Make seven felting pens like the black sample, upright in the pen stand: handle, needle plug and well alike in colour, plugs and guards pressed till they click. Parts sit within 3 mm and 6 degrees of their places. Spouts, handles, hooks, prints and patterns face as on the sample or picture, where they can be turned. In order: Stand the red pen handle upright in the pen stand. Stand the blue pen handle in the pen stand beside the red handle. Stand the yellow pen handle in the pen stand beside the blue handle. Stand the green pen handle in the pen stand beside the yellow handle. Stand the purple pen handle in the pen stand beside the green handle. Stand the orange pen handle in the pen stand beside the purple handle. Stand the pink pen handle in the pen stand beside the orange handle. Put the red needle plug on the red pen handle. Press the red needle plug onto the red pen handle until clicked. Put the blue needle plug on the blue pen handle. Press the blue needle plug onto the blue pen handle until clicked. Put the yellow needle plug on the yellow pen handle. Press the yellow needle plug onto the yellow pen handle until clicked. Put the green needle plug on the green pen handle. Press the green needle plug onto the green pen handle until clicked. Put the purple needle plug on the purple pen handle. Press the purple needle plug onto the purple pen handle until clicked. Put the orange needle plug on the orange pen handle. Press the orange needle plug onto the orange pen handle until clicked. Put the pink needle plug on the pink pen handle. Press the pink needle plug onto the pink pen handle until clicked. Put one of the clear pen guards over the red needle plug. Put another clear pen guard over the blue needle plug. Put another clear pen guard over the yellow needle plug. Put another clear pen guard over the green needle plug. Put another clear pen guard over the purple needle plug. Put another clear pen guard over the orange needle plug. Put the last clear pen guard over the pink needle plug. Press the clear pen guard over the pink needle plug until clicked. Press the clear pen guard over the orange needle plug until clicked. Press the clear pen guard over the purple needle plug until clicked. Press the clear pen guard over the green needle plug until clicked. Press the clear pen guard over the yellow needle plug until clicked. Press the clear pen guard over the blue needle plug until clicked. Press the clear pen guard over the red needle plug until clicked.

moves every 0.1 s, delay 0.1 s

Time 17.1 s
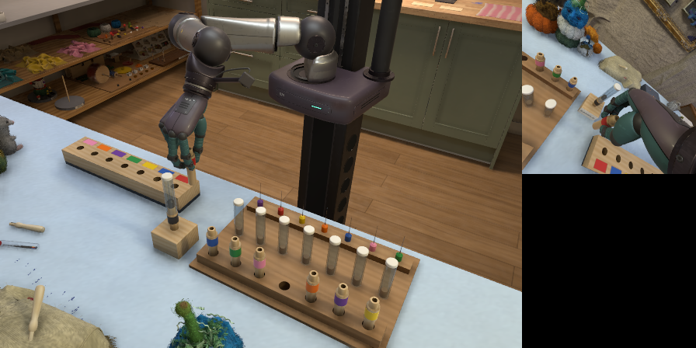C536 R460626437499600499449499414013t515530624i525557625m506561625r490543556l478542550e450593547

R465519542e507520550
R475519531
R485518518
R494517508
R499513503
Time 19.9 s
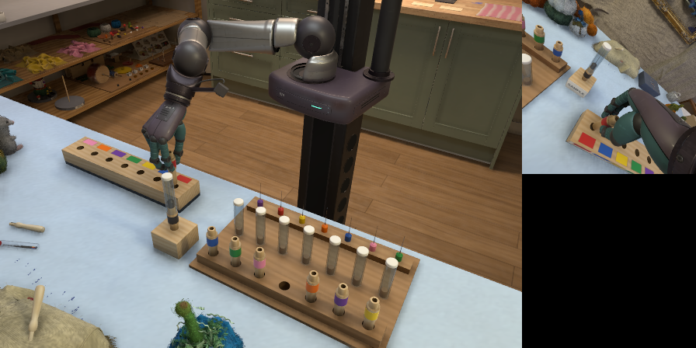C536 R450638449499600500449499414014t515530624i523557626m506560625r490543556l478542550e452601561

R501506500
R501505500
R501504500
hold
R501501501
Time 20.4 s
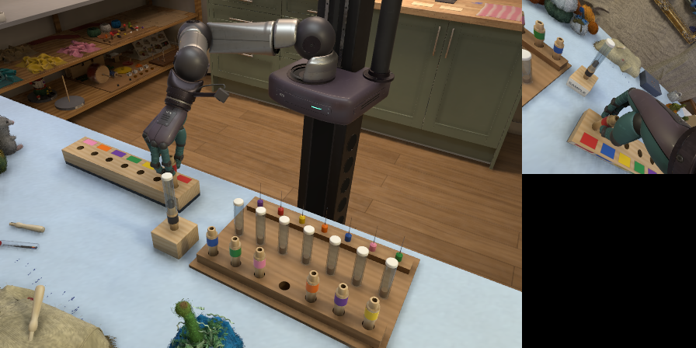C536 R450640448499600500449499414014t515530624i523557626m506560625r490543556l478542550e452603561

hold
hold
R501505500
R501511500
R501514500
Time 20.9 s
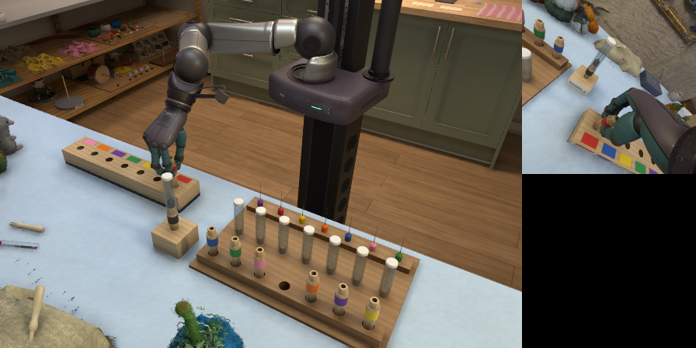C536 R450642448499600500449499414014t515530624i523557626m506560625r490543556l478542550e452604561

R501514501500500500500
R501512501e501508501
R501509501e501507501
Re501506499
hold
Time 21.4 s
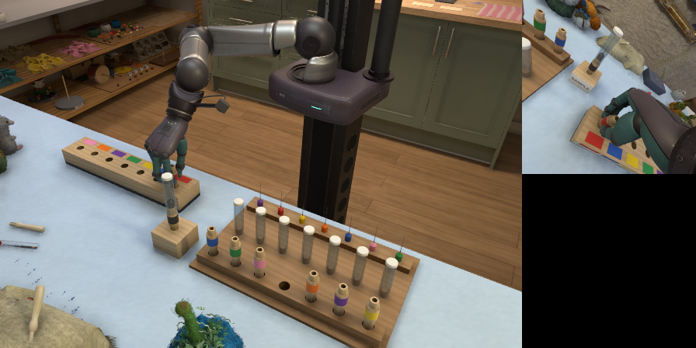C536 R450647448499600500449499414014t515530624i523557626m506560625r490543556l478542550e453606561

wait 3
Rt501509498i499496499m500495498
R501500501t500501500i500500501m500499500
Rt500498500i500502500m500502500
Rt500496500i500504500m500504500
R501499501t500490499i500515499m500511499r500499502l500499501
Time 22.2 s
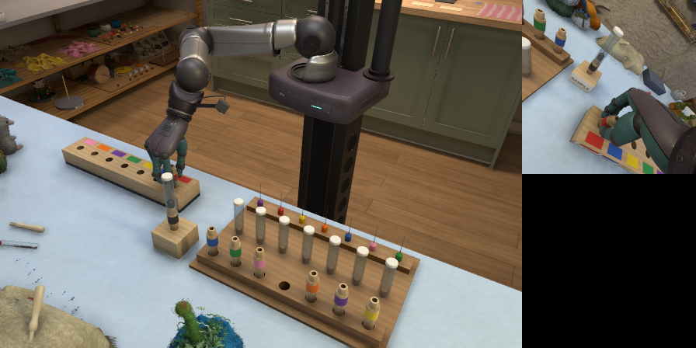C536 R450647448499600500449500414019t515527625i524559626m506562625r490543556l478542550e453607561

R501497501t500480499i500525498m500521499r500496503l501498505
R501491500t500486500i500520499m500517500r500499505l500498504
R501483500t500493500i500510500r500499504l501498506
R502469498m500502500r500501505e497483494
R504456495l501500504e496477489
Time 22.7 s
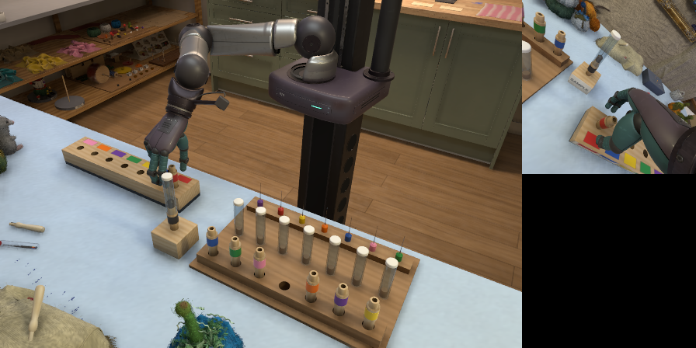C536 R450642448499600500449500414056t515512624i524582625m506582625r490541562l479539557e452604561

R507445488r500500503l500500502e494470482
R511440481
R517443471r500500502l500500501e495463461
R523450462r500499501e496468453
R528462452r500499501e498474444
